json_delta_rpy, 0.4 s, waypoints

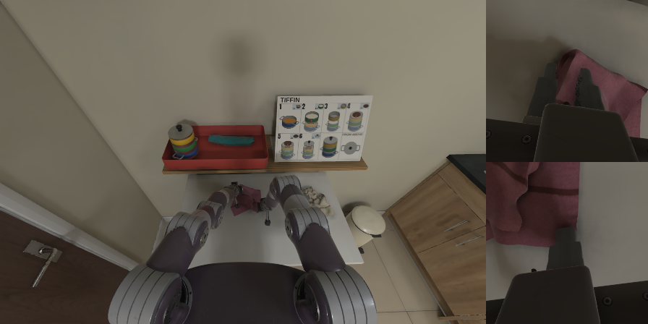R 534 -110 17, 32 12 -94, 22 -97 -5, 0. L 662 29 54, 64 -17 -75, -6 -98 18, 24. Base. Head 0 48. Camera 22 0 1011, 67 0 -74, 0 -100 0

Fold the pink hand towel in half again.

{"right": {"position": {"x": -0.4, "y": -0.2, "z": -2.2}}, "left": {"position": {"x": -44.3, "y": 12.5, "z": 31.8}, "rotation": {"roll": 0.2, "pitch": 7.4, "yaw": 3.5}}}
